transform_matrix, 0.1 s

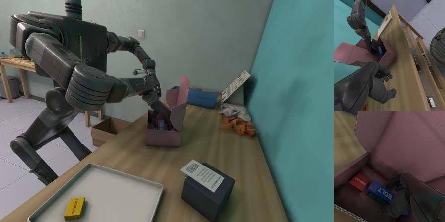R 448 7 55, 0 0 -100, 96 29 0, 53, tips 15 12 125, 21 80 125, 4 81 126, -13 82 122, -27 84 109. L 323 276 103, 33 10 -94, -28 96 0, 29, tips 15 -25 124, 21 -69 125, 4 -69 125, -13 -70 121, -27 -72 109. Base. Camera 581 -699 423, -15 92 -37, 97 21 12
right matrix: -0.289 0.957 -0.002 0.448 0.957 0.289 -0.002 0.007 -0.001 -0.002 -1.000 0.055; gripper: 0.053; thumb: 0.015 0.012 0.125; index: 0.021 0.080 0.125; middle: 0.004 0.081 0.126; ring: -0.013 0.082 0.122; little: -0.027 0.084 0.109
left matrix: -0.901 -0.282 0.329 0.323 -0.263 0.960 0.101 0.276 -0.344 0.005 -0.939 0.103; gripper: 0.029; thumb: 0.015 -0.025 0.124; index: 0.021 -0.069 0.125; middle: 0.004 -0.069 0.125; ring: -0.013 -0.070 0.121; little: -0.027 -0.072 0.109
base: 0.000 0.000 0.000

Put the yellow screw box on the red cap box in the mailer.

right matrix: -0.289 0.957 -0.001 0.445 0.957 0.289 -0.002 0.004 -0.001 -0.002 -1.000 0.095; thumb: 0.015 0.013 0.125
left matrix: -0.901 -0.282 0.329 0.323 -0.263 0.959 0.101 0.276 -0.344 0.004 -0.939 0.103; gripper: 0.030; thumb: 0.015 -0.024 0.124; ring: -0.013 -0.071 0.121; little: -0.027 -0.072 0.110
